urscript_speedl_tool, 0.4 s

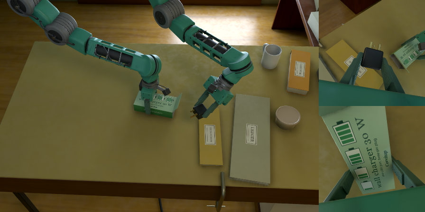R -63 1192 944, 0 100 0, -27 0 -96, 86. L 137 1076 808, -57 77 -30, -47 0 88, 46. Base. Camera 1213, -2 79 61, 100 2 0

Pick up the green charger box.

speedl(in_tool([-0.002, 0.000, -0.136, 0.00, 0.00, 0.00]), a=5) # right
rq_move(51) # right
speedl(in_tool([0.000, 0.000, 0.000, 0.00, 0.00, 0.00]), a=5) # left
rq_move(162) # left
set_base([0.000, 0.000, 0.000])
